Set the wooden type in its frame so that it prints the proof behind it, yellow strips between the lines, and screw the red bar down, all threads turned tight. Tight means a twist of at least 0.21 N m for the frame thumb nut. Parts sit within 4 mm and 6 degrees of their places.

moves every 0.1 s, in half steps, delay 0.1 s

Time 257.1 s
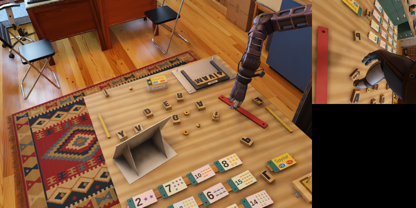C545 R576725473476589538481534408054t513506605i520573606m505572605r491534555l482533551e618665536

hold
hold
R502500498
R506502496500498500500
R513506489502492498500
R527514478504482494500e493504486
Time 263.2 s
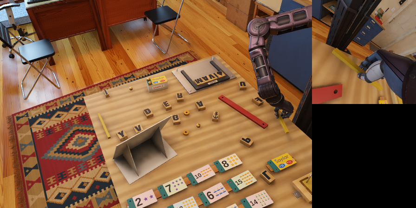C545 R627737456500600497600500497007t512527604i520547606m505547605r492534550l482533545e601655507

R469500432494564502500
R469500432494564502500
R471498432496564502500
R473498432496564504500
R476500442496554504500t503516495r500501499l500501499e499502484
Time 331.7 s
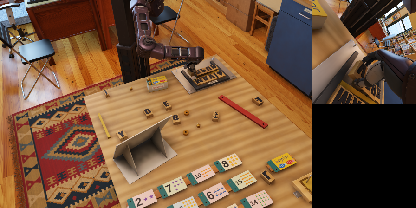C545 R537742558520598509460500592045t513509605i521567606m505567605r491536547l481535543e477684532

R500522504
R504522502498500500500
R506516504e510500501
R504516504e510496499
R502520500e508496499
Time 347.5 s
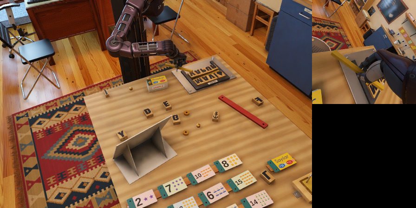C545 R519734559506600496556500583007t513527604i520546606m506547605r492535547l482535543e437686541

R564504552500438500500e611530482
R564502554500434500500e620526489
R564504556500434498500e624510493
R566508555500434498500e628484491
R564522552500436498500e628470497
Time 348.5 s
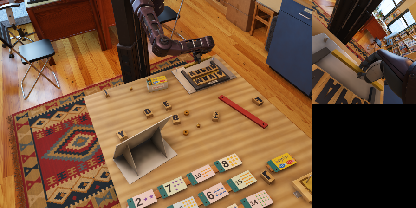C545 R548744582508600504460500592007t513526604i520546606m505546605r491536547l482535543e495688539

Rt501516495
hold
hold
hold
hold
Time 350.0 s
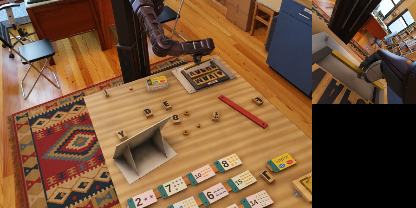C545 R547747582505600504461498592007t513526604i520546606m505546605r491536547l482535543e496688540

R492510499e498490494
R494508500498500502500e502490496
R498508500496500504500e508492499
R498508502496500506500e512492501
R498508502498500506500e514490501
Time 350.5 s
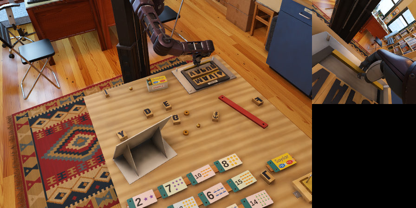C545 R546749582503600503462499593007t512526604i520546606m505546605r491536547l482535543e497687539

R500510502498500506500e514492501
R500510500496500506500e514492503
R498508502496500506500e512490501
R498504502
hold
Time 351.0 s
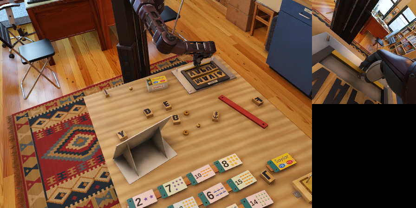C545 R546751582497600501462498593007t512526604i520545606m505546605r491536547l482535543e502685540

hold
Rt502508498i499496499m500497499
R498500502t501500500i500499500m500499500e502490496
R498498502t500498500i500502500m500502500e504484494
R498496502t500496500i500504500m500504500e504484494
R498488502t500493499i501512499m500511499r500500501l500500501e499482492
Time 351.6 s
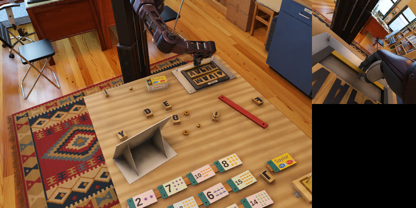C545 R546751582497600501462498593010t512524605i520546606m505547606r491536547l482535543e502683540

R500478502i500511500m500509500r500499504l501498502e501476490
R500472502t501499500i500507500r500499503l500498504e503472490
R500470502i499502500r500499505l500499503e501466488
R500480502l500500502e501476492
Rt500502500r500500503l500501503
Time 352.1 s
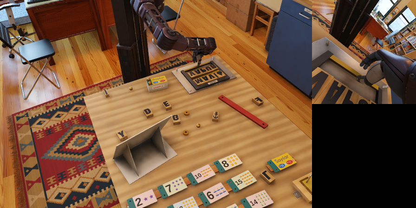C545 R546745581497600501462498593025t512520604i520557606m505557605r491535551l481533546e503677538

hold
Rr500500502l501500501
R500496502t500494500i500506500m500506500l501500501
R498476502t500482500i500518500m500518500
R498450502t500475500i500525500m500525500r500499501e499458486
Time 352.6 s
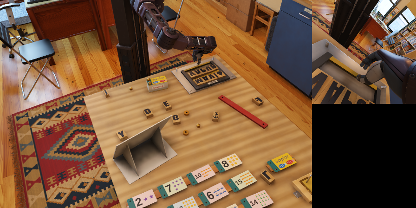C545 R546744581497600501462498593025t512521604i520558605m505558605r491534555l482534549e503676537

R500424502t500480500l500499501e501432482
R500404502e499422482
R498400504e497420486
R498400502e497416490
R500420502e494438494
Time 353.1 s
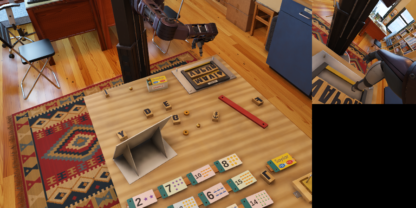C545 R546722581497600500462499593074t512496605i520583605m505583605r491533556l482533550e503660533

R500444502e494456498
R500472502
hold
hold
hold
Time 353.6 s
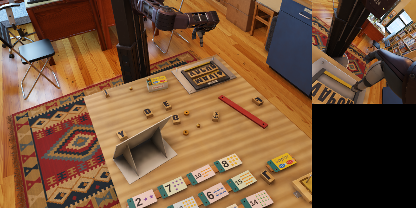C545 R546709581497600501462498593074t512496605i520583605m505583605r491533556l482533550e502650533

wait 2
R500500504
R502502506500500498500
R509502509502502496500
R513502513504502496500e502516500
R517502515504502494500e502522498
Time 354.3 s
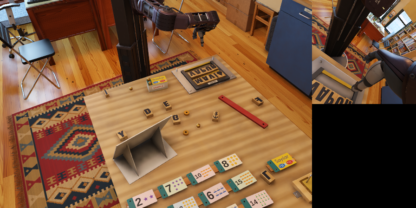C545 R547709582499600502463498593074t512496605i520583605m505583605r491533556l482533550e503650533

R521504515505504492500
R525502516507506491500
R529500518507510489500
R531500518509512487500e496554502
R533500516509514487500e490576503
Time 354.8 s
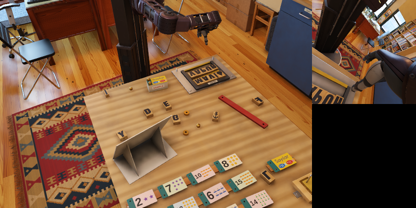C545 R555709587507599507468495595074t512496605i520583605m505583605r491533556l482533550e504654534

R537500509511518487500e490564505
R538498505513520487500e488552505
R538500499513524487500e482554505
R537500489515530487500e480556507
R536502477515534489500e472558508
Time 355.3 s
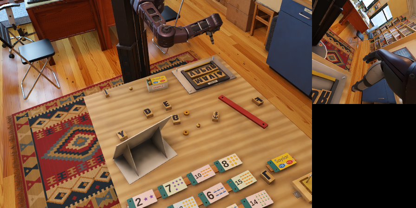C545 R566708588521596516486486598074t512496605i520583605m505583605r491533556l482533550e502672535

R531504464515536491500e471558510
R529510450518542493500e465560513
R520516436516546495500e457558513
R510522421514550497500e451558516
R497530408514552499500e445554518
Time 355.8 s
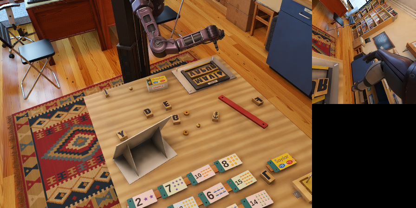C545 R573711574534592520523471593074t512496605i520583605m505583605r491533556l482533550e493689539

R482538395514556503500e439550518
R466546384513558507500e435544519
R447554377511560509500e431540521
R429558371509562511500e425534521
R409560370505562514500e423526522
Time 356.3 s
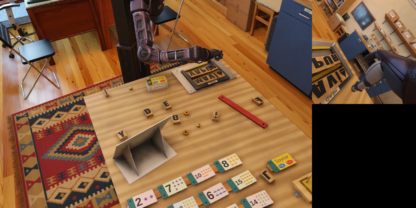C545 R565723542538592512568463563074t512496605i520583605m505583605r491533556l482533550e476703544

R389560372503560516500e421520524
R373558377503560516500e421514524
R357552384501560518500e421508524
R348544395499556520500e425500523
R343534407497552520500e429494521
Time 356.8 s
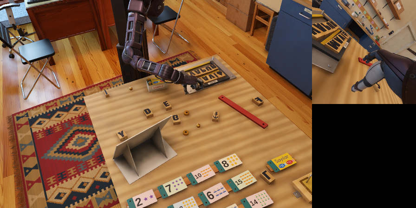C545 R534737511528596499594472519074t512496605i520583605m505583605r491533556l482533550e455708551

R340524417495550520500e431490521
R343514429495548520500e435486521
R345506441495544518500e439482520
R354498452493540517500e447482518
R369492461493534517500
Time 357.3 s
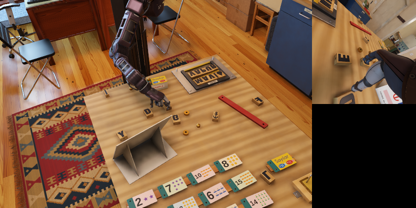C545 R485743487506599487595490471074t512496605i520583605m505583605r491533556l482533550e436706558

R384486470493530515500
R400484477493526513500
R417484482495522510500
R433486487497518508500
R451488491496512506500
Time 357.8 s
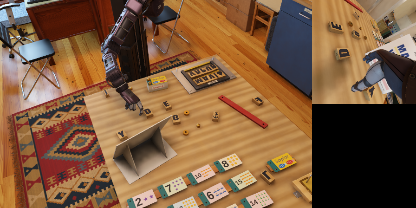C545 R455739479491598483585498447074t512496605i520583605m505583605r491533556l482533550e426701562

R470492496496508506500
hold
R500500502
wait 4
R504502502
R506502502
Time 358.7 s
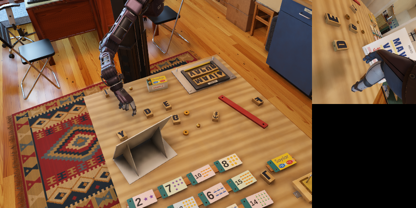C545 R449737478487597481582500443074t512496605i520583605m505583605r491533556l482533550e423700563

hold
hold
R502500500
hold
B501502497
B504508487
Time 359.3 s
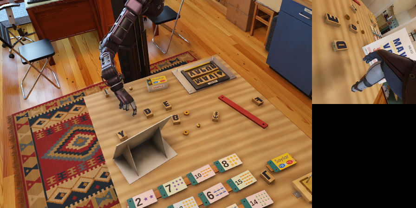C545 R449737478487597481582500443074t512496605i520583605m505583605r491533556l482533550e424700563

B509516472
B515523458
B519529447
B522535438
B524538431
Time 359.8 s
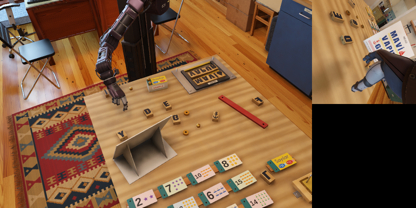C545 R436737491485597483573500432074t512496605i520583605m505583605r491533556l482533550e423700575

B525540428
B525540428
B525538432
B522533439
B519529446
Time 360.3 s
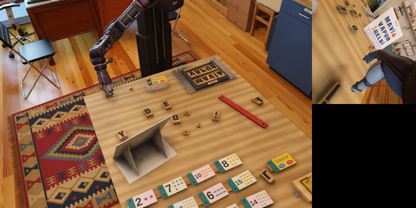C545 R418737518481597488553500415074t512496605i520583605m505583605r491533556l482533550e427700603

B514523459
B509515473
B504507487
hold
hold
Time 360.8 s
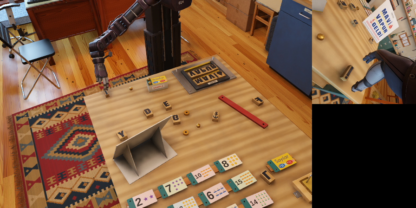C545 R412737531480597490543500410074t512496605i520583605m505583605r491533556l482533550e432700617

hold
hold
hold
hold
hold
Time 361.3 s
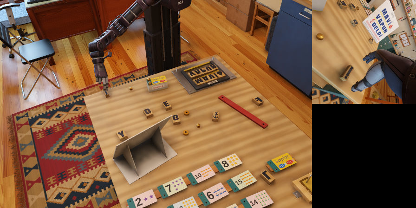C545 R412737531480597490543500410074t512496605i520583605m505583605r491533556l482533550e432700617

hold
hold
R506520502t500502500i500498500m500498500
R508540501t500505500i500495500m500495500
R506550502500498500500
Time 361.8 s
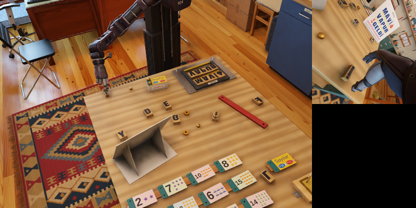C545 R412740531480597490543500410072t512497605i520582605m505582605r491533556l482533550e432700617

R506552502t500501500i500501500m500499500
R506546500t500505500i500498500m500497500r500500499
R504534500t500499500i500501500m500499500r500501500
R504520502t500506500i500496500m500497500r500500499
R502508500t500499500i500501500m500499500r501500500
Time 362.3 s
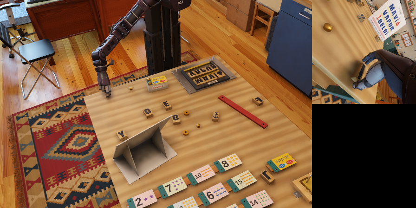C545 R413751531480597490544500410064t513502605i520578606m505577605r491534555l482533550e435704616

R502502500t500506500i500497500m500497500r500500499
Rt500498500i500499500m500501500r500500501
Ri500499500m500501500
hold
R502500500
R500500500
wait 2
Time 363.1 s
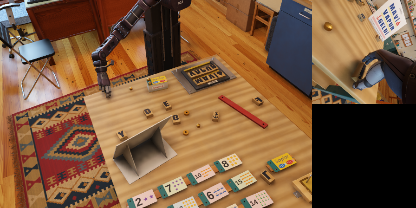C545 R413751531480597490544500410063t512502605i520577606m505577605r492534556l482533550e436704616

hold
R502502498500498500500t500510500i500490500m500490500
R502502498500494500500t500503500i500499500m500498500r500500499
Ri500498500m500496500
Rt500502500i500496500m500495500
R502500500i500497500m500495500
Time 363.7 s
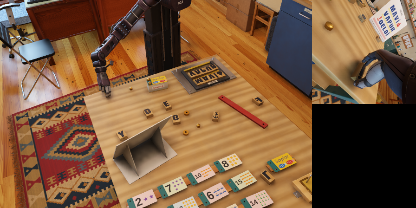C545 R413752531480597490546500411054t512506605i520573606m505573605r492534555l482533550e435704615

Ri500497500m500495500
Rt500503500i500497500
Ri500498499m500497499
Rt500509499i500496499m500495498r500500498l501500498
Rt501515498i499494499m500493498
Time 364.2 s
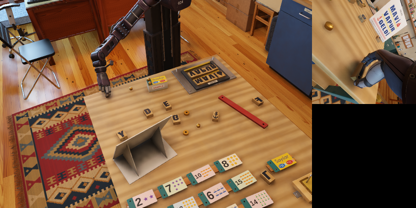C545 R412752531480597490546500411048t513508605i520569606m505568606r492534555l482533550e435704615

R502496500r500500497
R506476502500496500500t501516498i499492500m500491499l501500498
R517454507500490500500r500500498
R546442521500472500500r500500498l500500498
R573442535500452500500t500515498i500492499r500500498l500500498
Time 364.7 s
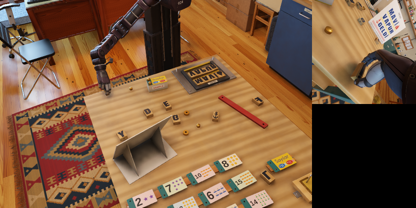C545 R414746531480597489549500413045t513510605i519568605m505567605r492533552l483533547e434702616

R589462544500440500500e474474536
R598484547500434500500r500500498l500501498e470464530
R600498547502432500500e475466520
R600502547502432498500e483476509
R602504547500430498500t501515498i499494499r500501499l500501499e482472499
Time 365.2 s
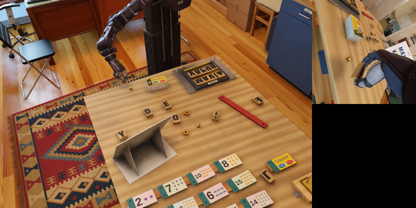C545 R437737542488597480587501450045t512509604i520567605m506567605r492533549l482534544e428696625

R602504547500430498500e483474491
R600502547502432500500r500501499l500501499e484470479
R600502547502432500500t501514499r500501499e484466467
R602502547502432498500e491474457
R601502545502432498500e494472444
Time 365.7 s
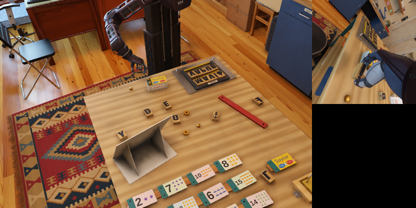C545 R463737554501597477599501511045t513509604i520567605m506567605r492534548l482535543e424689622

R601502543500432498500e497466428
R599504545500432498500t501516498r499501499e506470417
R601502545502432498500e519474404
R599502543502432500500e530464390
R587502538500442500500e539464395
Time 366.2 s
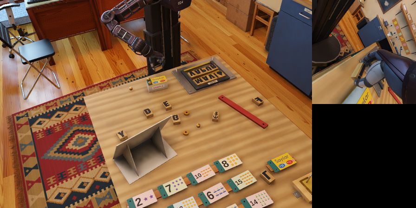C545 R491737567515597483573500568045t513509604i520567605m506566605r491536547l482535543e425681603

R570502531500452498500e544474413
R564502530500456498500t500514498
R566502529500454500500
R574502531500452500500e574574465
R579502532500450498500e583544448
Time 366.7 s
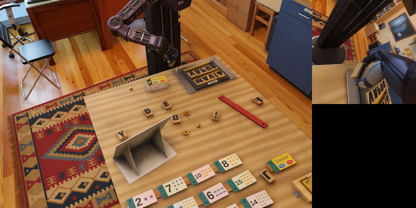C545 R510738577521597492533500594045t513509604i520567605m506566605r491536547l482535543e438683582

R579502532502450500500e589506429
R575502533500450500500e595486425
R579508534500446500500t501513499i500495500m499493498e609484430
R587518538500442500500e632486438
R573530533500450500500e619488457
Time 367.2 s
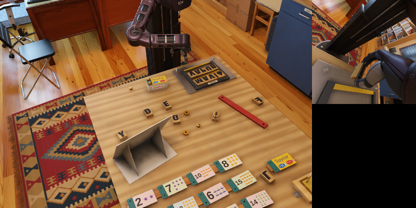C545 R532738586522597504484500599045t512509604i520567605m505566605r491536547l482535543e464688565

R546538523500470500500t500514499e577494478
R521530513500486500500i500494500e537498491
R504514504t500515499
Rm500492498
Ri500494499
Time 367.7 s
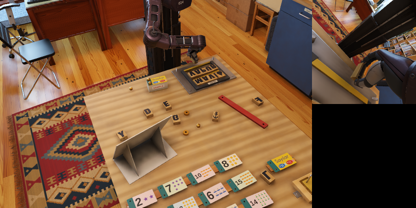C545 R543745591520598509459500591045t512509604i520567606m505566605r491536547l482535543e483687559

R502502504
hold
hold
R500502504
Rt501516498i499494499
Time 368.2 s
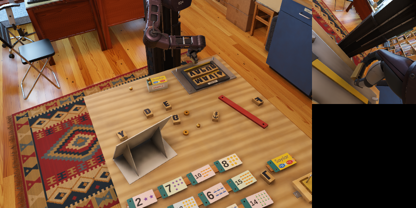C545 R543745591520597509459500591045t512509605i520567605m505566605r491536547l482535543e483687559

hold
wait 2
Rt501516498
Ri500493499
hold
hold
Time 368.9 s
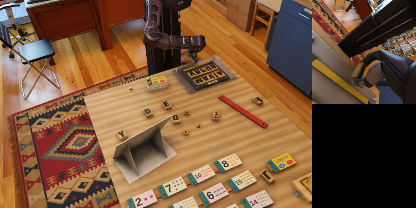C545 R543745591520597509459500591045t512509605i520567605m505566605r491536547l482535543e483687559

hold
hold
hold
R500502500
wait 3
R504514494498498500500e508492495
R507526485496498502500e518488493
R513520479e519482491
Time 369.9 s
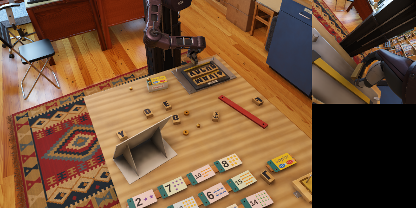C545 R543747590520598509459500591045t512509605i520567605m505566605r491536547l482535543e484686559

R514510475498500500500e519478489
R512502473e517474487
R514500477e519476489
R526502492e529480492
R539502511e544482493
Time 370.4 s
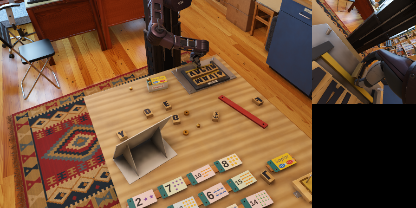C545 R547749583519598508459501591045t512509605i520567605m505566605r491536547l482535543e490682557

R562500528e568482497
R581500536e581488504
R568502529
R544504521
R523504512
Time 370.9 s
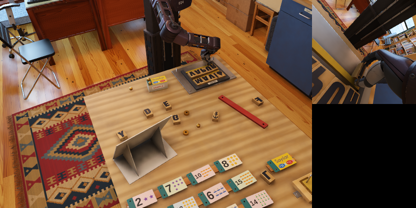C545 R563749590519598508458501591045t512509605i520567605m505566605r491536547l482535543e507679557

R513506507
hold
hold
hold
Rt501508499i499497500m500496499
R502502502t500499500i500499500m500499500
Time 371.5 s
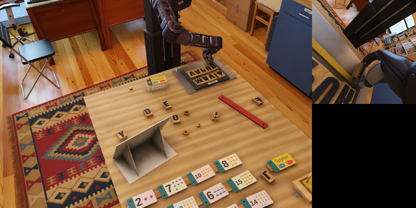C545 R565749591520598507459502591045t512509604i520567605m505566605r491536547l482535543e510680558

R502500502t500498500i500502500m500502500
R500494502t500496500i500504500m500504500
R500472502t500491500i500512500m500512500r500500501l500500501
R494450496500504500500t500488500i500514500m500515500r501497503l500499503e485460483
R470450470500528502500t500491500m500512500r500499505e446452474
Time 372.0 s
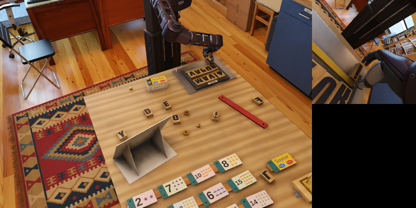C545 R565745591520598507459501591060t513502604i520575605m505574605r491535547l482535543e510679558

R446462444500552504500t500496500m500506500r500499503l501498504e400456473
R433478431500564504500r500500502l500500503
R429492427500566504500t500501500r500500502
R431500427500566506500l500500501
R431502427500568506500r500500502l500500501
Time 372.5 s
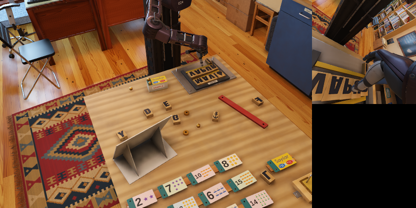C545 R550737573518598498509501600074t512496604i520583605m505583605r492534552l481534548e486670553

R433502429500568504500r500500502e405476519
R433500427502568504500l501500501
R430500425502566504500r500500502
R430502423502568504500
R432502425502566504500l500499501
